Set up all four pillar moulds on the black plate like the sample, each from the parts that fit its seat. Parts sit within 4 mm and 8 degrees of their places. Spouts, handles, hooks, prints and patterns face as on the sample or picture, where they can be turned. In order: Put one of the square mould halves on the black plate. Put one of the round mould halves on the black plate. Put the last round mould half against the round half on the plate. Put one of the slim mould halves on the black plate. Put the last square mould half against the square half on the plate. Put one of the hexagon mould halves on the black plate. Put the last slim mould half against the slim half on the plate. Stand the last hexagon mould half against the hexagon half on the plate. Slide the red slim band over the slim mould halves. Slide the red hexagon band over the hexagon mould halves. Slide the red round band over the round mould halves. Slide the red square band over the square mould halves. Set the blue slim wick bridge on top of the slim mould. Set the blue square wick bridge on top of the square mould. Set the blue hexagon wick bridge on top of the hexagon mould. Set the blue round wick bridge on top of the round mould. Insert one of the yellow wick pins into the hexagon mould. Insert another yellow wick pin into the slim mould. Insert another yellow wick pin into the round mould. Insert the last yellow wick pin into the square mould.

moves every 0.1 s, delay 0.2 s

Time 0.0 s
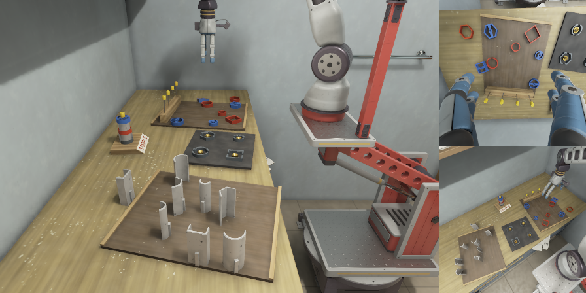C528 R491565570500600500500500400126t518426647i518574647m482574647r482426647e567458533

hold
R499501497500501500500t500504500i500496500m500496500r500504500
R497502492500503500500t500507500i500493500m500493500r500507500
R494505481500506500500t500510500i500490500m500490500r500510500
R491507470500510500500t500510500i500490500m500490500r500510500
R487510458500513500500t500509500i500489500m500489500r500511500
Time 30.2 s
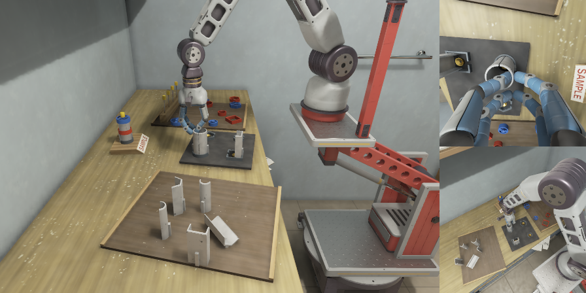C528 R482606479501600500400501506001t518492646i518510647m482507646r482493646e541472496

R500487500t500490500i500509500m500509501r500491500
R500483500t500493500i500507500
R500485500i500503500m500505500
R500490500m500503500
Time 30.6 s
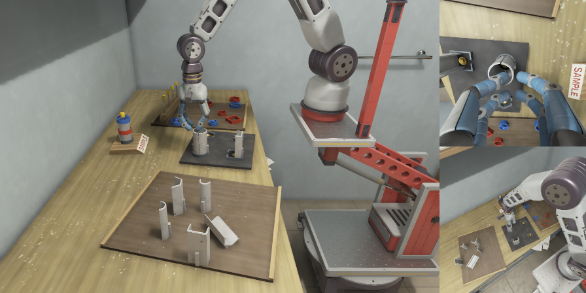C528 R482602479501600500400501506016t518485646i518516646m482514646r482486646e543470497

R500495500
hold
hold
B500501500
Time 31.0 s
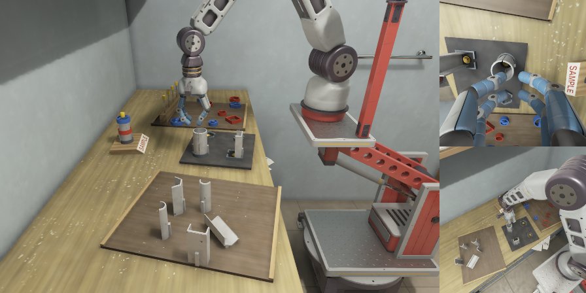C528 R482598479501600500400501506019t518483646i518518646m482517646r482483646e546468498

B500509500
B500523500
B500539500
B500552500
B500559500
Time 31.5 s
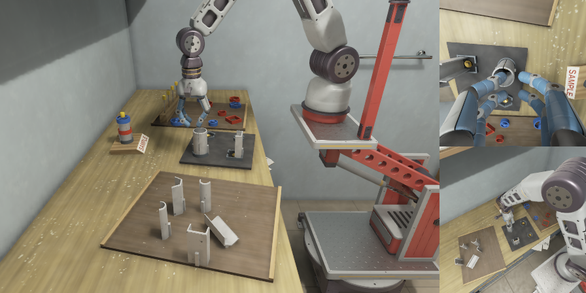C528 R483598473501600500400501506019t518483646i518518646m482517646r482483646e546468494

B500559500
B500553500
B500541500
B500525500
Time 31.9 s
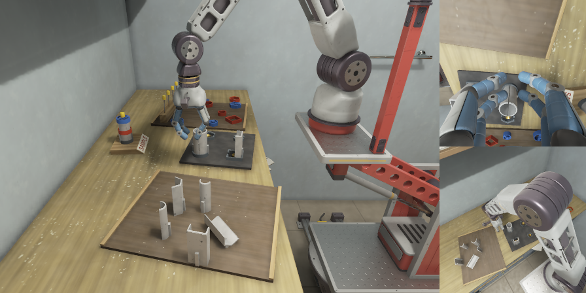C528 R483598450501600500400501506019t518483646i518518646m482517646r482483646e546468472

hold
hold
hold
hold
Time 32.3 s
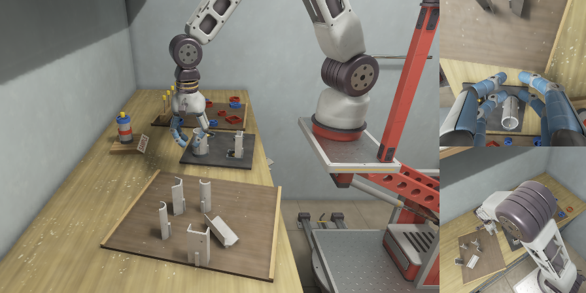C528 R483598441501600500400501506019t518483646i518518646m482517646r482483646e546468460

hold
hold
R499500494
R498501485500499500500
R496502470500498500500
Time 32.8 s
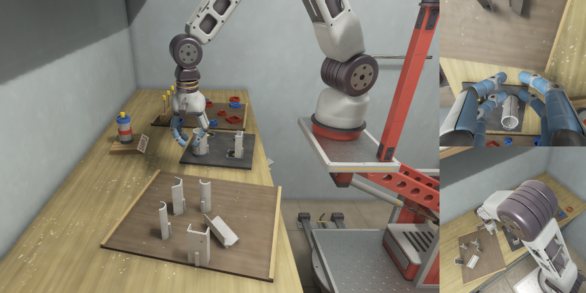C528 R483598442501600500400501506019t518483646i518518646m482517646r482483646e546468461

R493502458500497500500
R491503448500496500500
R491503444500496500500
R491504441500496501500
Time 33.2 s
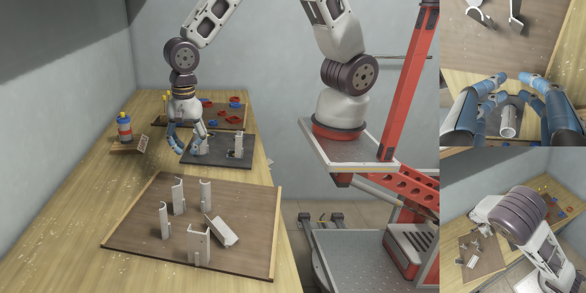C528 R481599428501600500400501503019t518483646i518518646m482517646r482483646e545471455

R491503441500496501500
R491503441499496501500
R491503443499496500500
R493503449499497500500
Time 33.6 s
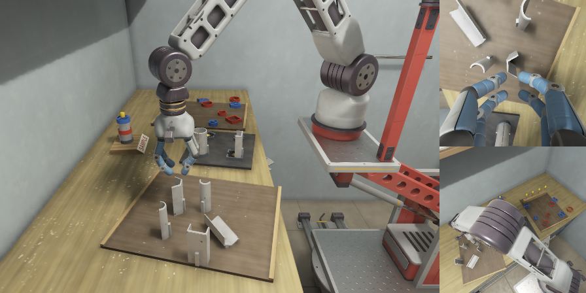C528 R477600405501600501400501497019t518483646i518518646m482517646r482483646e542477443

R494502458500497500500
R496501471
R497501482
R498500492
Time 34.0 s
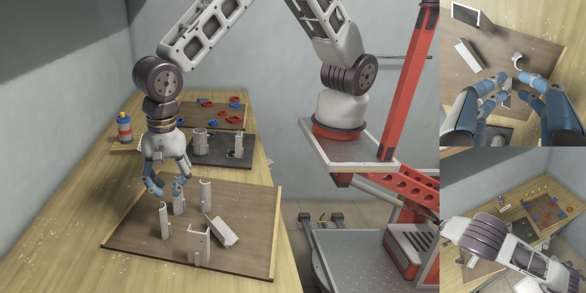C528 R475601385501600501400501493019t518483646i518518646m482517646r482483646e539485432

hold
hold
hold
hold
hold
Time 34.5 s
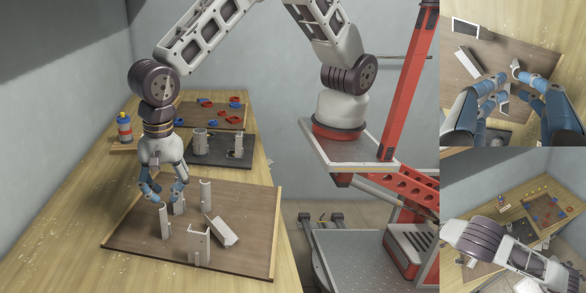C528 R474602382501600500400501492019t518483646i518518646m482517646r482483646e538488429

hold
R500507500499499500500t500503500i500497500m500497500r500502500
R500513501t500504500i500496500m500495500r500504500
R500516501500499500500t500504500i500496500
R500512500t500504500i500496500m500495500r500504500
R500507500t500504500i500496500m500495500r500504500
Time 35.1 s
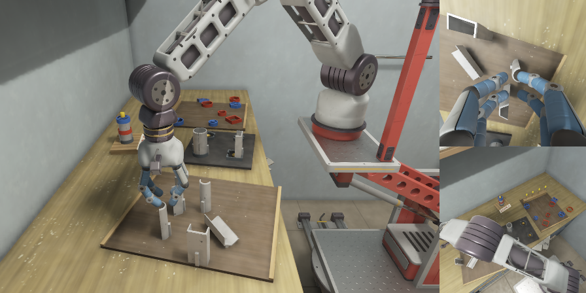C528 R474605383501600499400501492013t518486646i518515646m482515646r482485646e538489429

Rt500504500i500496500m500495500r500504500
Rt500504500i500496500m500495500r500504500
Rt500504500i500496500m500495500r500504500
Rt500504500i500496500m500495500r500504500
